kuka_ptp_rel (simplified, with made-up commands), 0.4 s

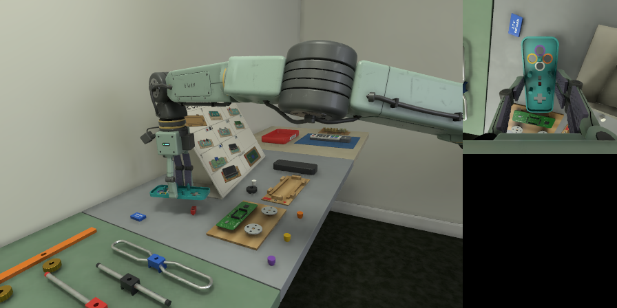R joints -28 105 100 65 72 87 -35, 864 -48 74, 0 0 -100, -1 -100 0, 57. Torso joints 616. Base. Camera 574 542 342, 23 -93 -28, -97 -23 -4

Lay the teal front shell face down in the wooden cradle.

PTP_REL {A1 -0.07, A2 0.03, A3 -0.03, A4 0.08, A5 -0.02, A6 -0.01, A7 -0.01}
GRIP(50.6)
SET_base({forward -16.2, left -54.3, turn_left 3.87})
